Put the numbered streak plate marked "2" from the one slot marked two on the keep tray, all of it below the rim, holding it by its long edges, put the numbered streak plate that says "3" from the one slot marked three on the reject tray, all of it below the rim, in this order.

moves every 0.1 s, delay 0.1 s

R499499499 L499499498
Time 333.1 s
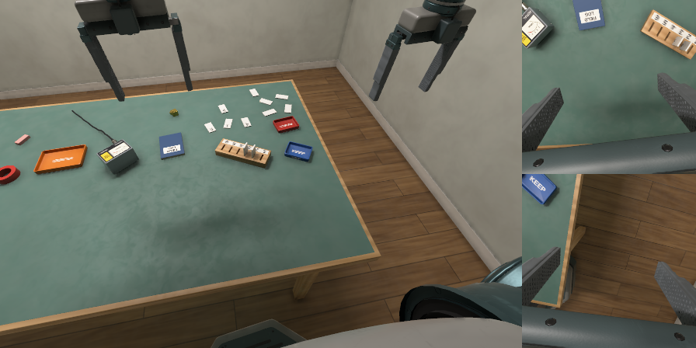C551 R581586380500600500596500529128e626496311 L443576365500600500596500529128e385521302

R500499498
R502499498
R505499498501501500500
R509499498502501501500
R514500497502501501500
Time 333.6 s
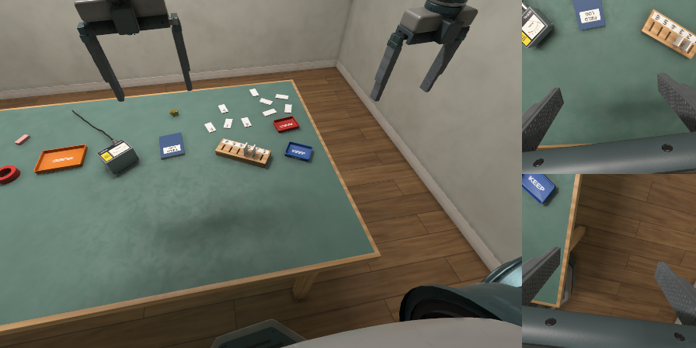C551 R582586380500600500596500529128e626497310 L443576365500600500596500529128e385521302

R519501497503501501500
R522503496503502502500e515509488
R524505495504502502500e518511485
R526507494504502503500e520514483
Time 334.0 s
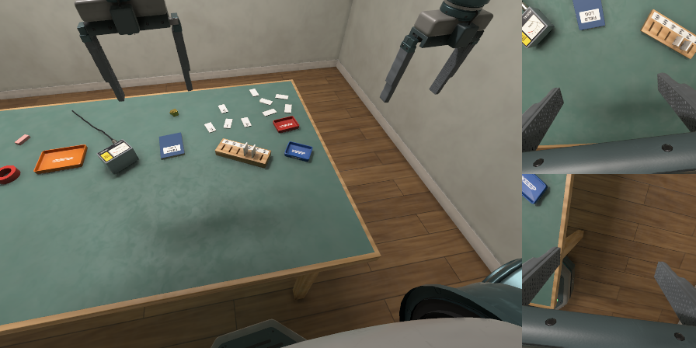C551 R588587380497600503596502527128e632500306 L443576365500600500596500529128e385521302

R527510493504502503500
R527513493504501504500
R526517492504501504500
R523521492505500504500e524531481
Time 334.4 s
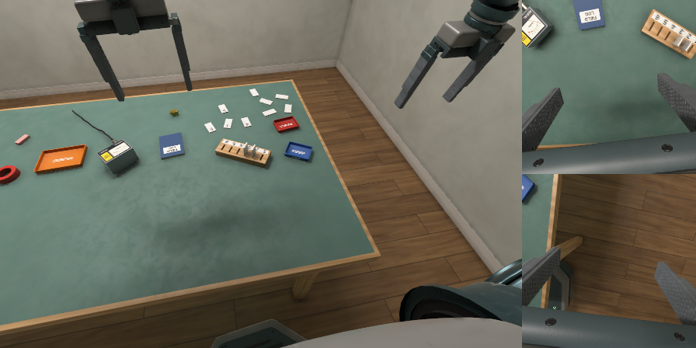C551 R598591378493599508597505525128e641506299 L443576365500600500596500529128e385521302

R518524492505500505500e523534482
R512528493505499506500
R505531494505498506500
R498534495505496507500e518548489
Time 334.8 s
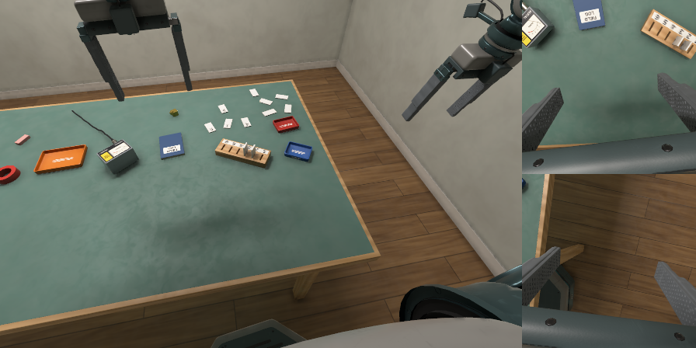C551 R604600376486598514596510526128e650519291 L442576365500600500596500529128e385521302

R490535497505495507500e515552493
R481536499506493508500e512556496
R471535501506492508500e507559503
R462534503507491508500e504560508
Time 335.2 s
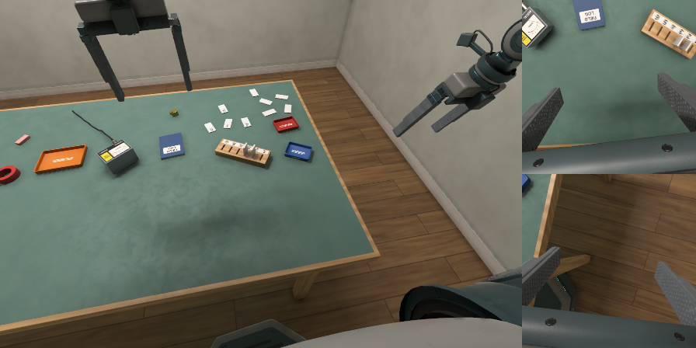C551 R600612376476595519593517533128e655536288 L442576365500600500596500529128e385521302

R453531505507489508500e498563512
R445527508508488508500e493561518
R437522509508487508500e488557523
R431517510509486508500e484553526
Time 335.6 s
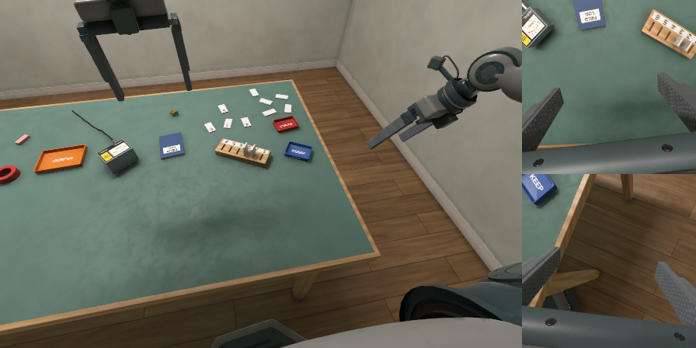C551 R584623378464591522586522547128e656555291 L442576365500600500596500529128e385521302

R426511509510484507500e480550529
R424506509511484507500e476544532
R422501508511484506500e474537534
R422496505511484506500e471532535
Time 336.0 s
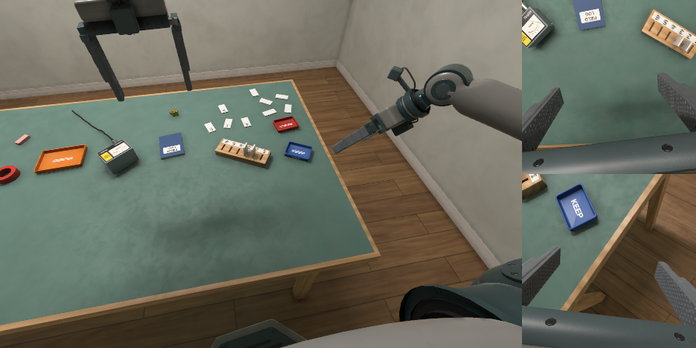C551 R556628382451584525572522566128e647575303 L442576365500600500596500529128e385521302

R423491503512484505500e469527536
R425488501512484504500e469522535
R429485499511485504500e469518534
R433484497511486503500e469513533
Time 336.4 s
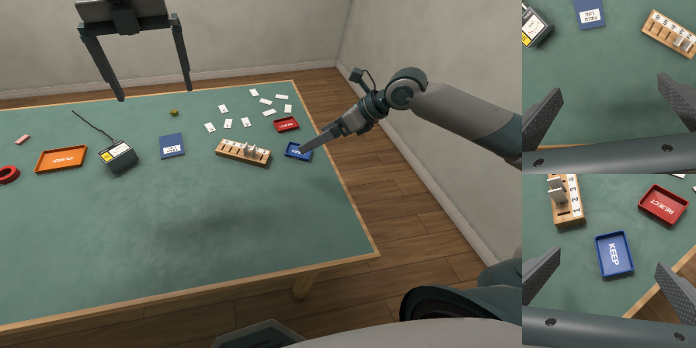C551 R533626382443578525558517580128e639582312 L443576365500600500596500529128e385521302

R438483495510487503500e470509531
R444483494510487503500e472506528
R451483493509488502500e474504525
R457485493508490502500e478502521
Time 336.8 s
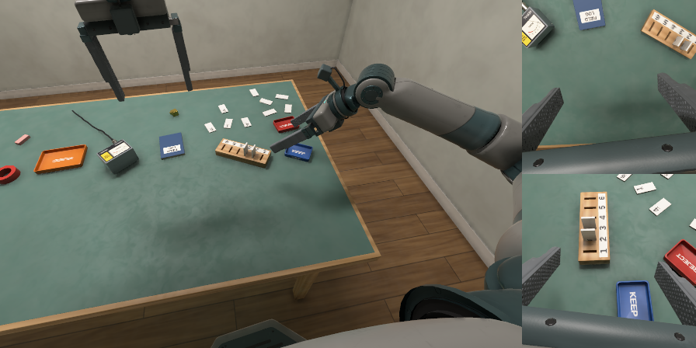C551 R512620381436573524544509589128e629585322 L443576365500600500596500529128e386521302

R464487493507492501500e480501518
R471489493506493501500e483500515
R478490494505495501500e486499512
R485493495503496501500
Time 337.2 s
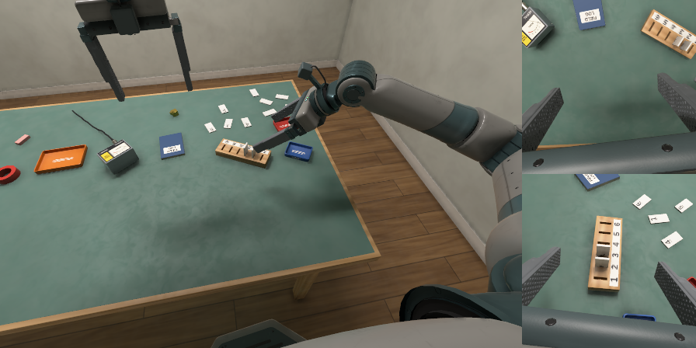C551 R500616379433570524535502594128e622585329 L443576365500600500596500529128e386521302

R491495497
hold
hold
hold
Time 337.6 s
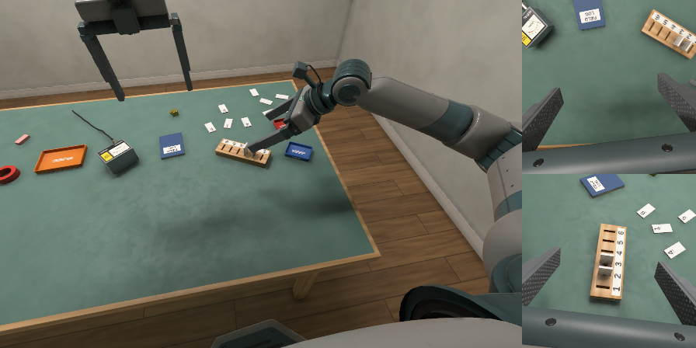C551 R497615378432569523533500595128e620585331 L443576365500600500596500529128e386521302

hold
hold
R499498498
R499498497
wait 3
R499502499500500500460
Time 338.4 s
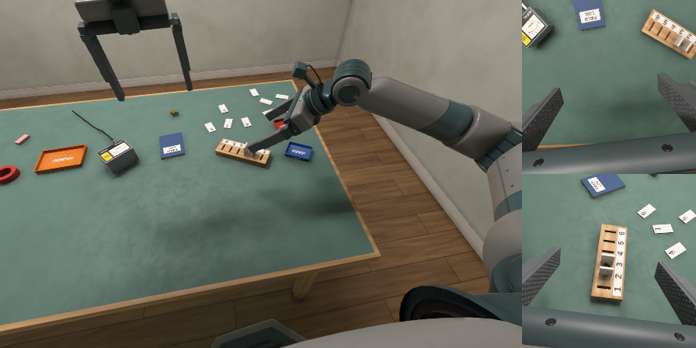C551 R497615378432569523533500595128e620585331 L443576365500600500596500529128e386521302

R498506499500500500460
R497512500500500500460
R497516500500500500460
R496520501501500500470
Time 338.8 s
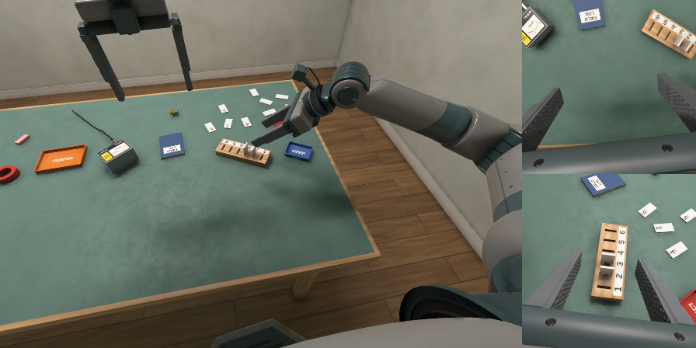C551 R497617378432569523533500595052e620587330 L443576365500600500596500529128e386521302

R496522501
R495524500
R495524501
R495523500
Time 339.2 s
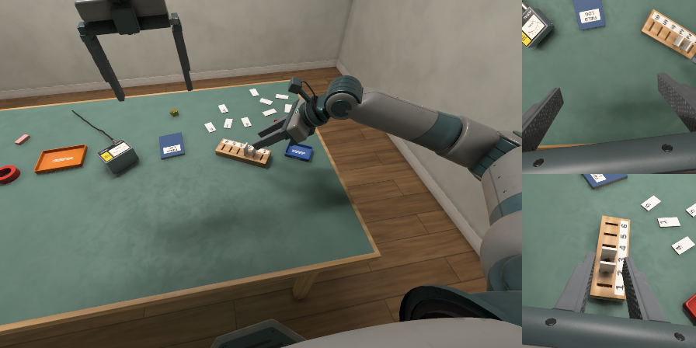C551 R495626378432569524532500595037e619591329 L443576365500600500596500529128e386521302

R496522500
R497519500
R498516500
R499512500500500499500
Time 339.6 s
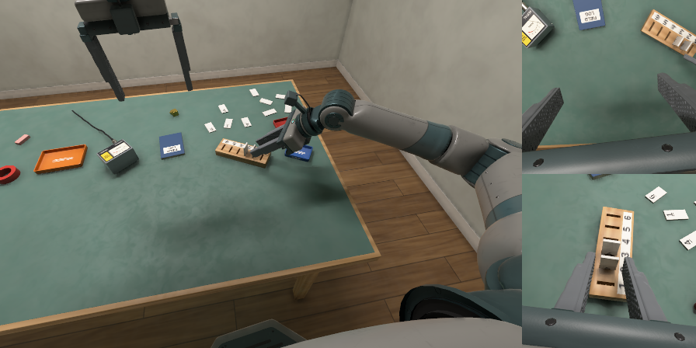C551 R494632379432569523532500595037e618594329 L443576365500600500596500529128e386521302

R499507499
hold
R499501499
hold
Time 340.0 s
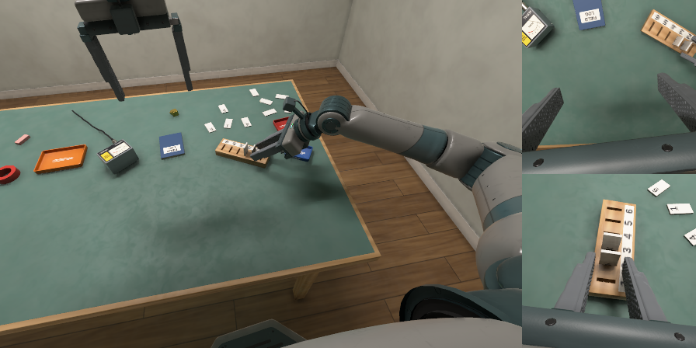C551 R494636379432570523532500595037e617595328 L443576365500600500596500529128e386521302

hold
hold
R500499498500500500493
hold
R500499499500500500493
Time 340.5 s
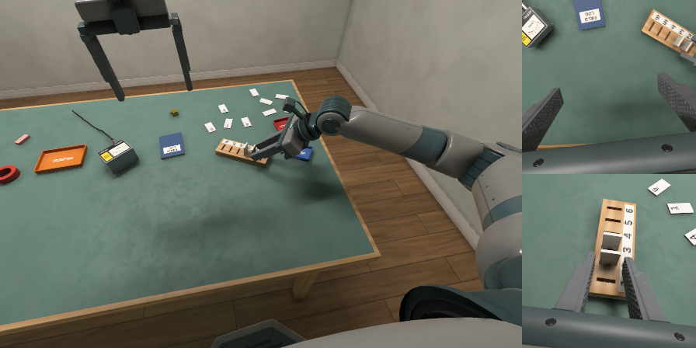C551 R494636379432570523532500595030e617595328 L443576365500600500596500529128e386521302

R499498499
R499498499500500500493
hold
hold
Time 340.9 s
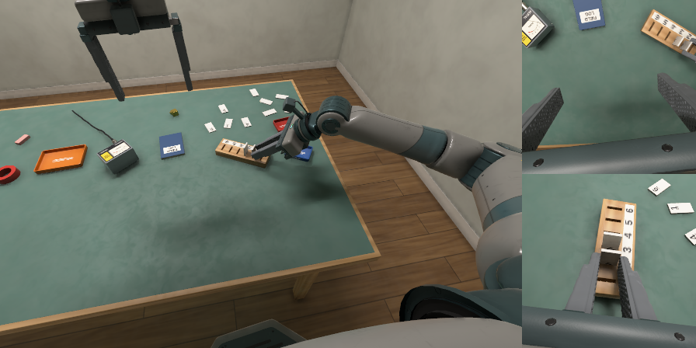C551 R494636379432570523532500595024e617595328 L443576365500600500596500529128e386521302

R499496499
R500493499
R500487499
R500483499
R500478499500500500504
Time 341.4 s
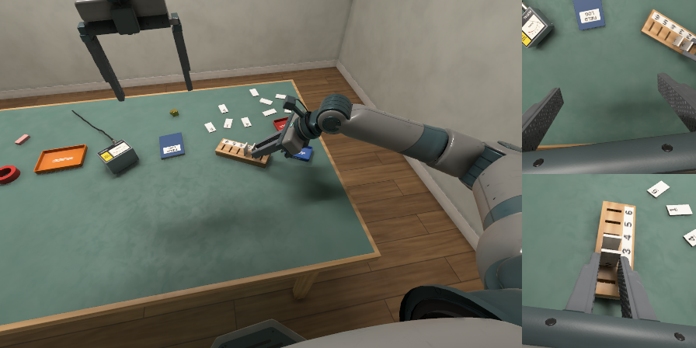C551 R494634379432570523532500595024e617595328 L443576365500600500596500529128e386521302

R500475499500500499500
R502473499498500495500
R505473500497500490500
R509474501495500485500
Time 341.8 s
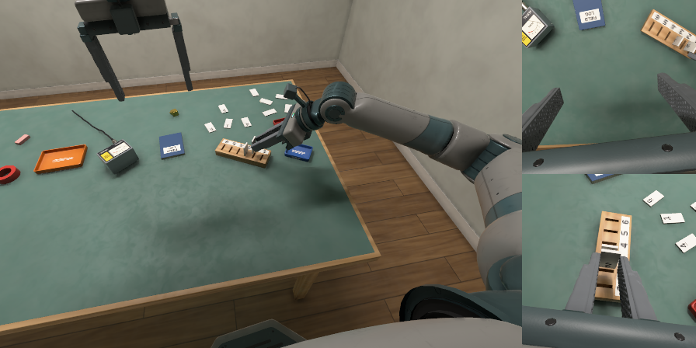C551 R495626379434572523533500595024e616589332 L443576365500600500596500529128e386521302

R512477501493500481500
R516482502492500478500
R518487503492500477500
R520492504492500477500
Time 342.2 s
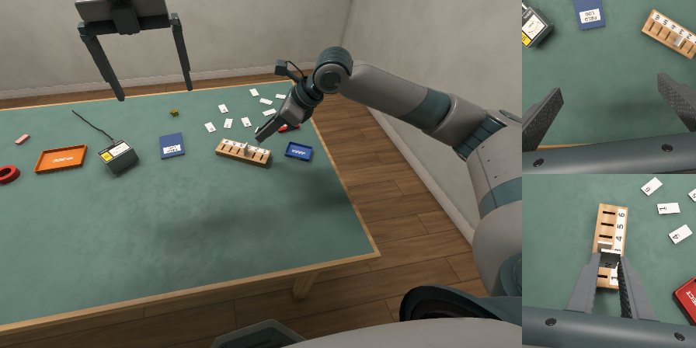C551 R499618380451586517532500595024e608580341 L443576365500600500596500529128e386521302

R521495504492500477500
R521498504492500477500
R520498503492500477500
R520499503492500477500
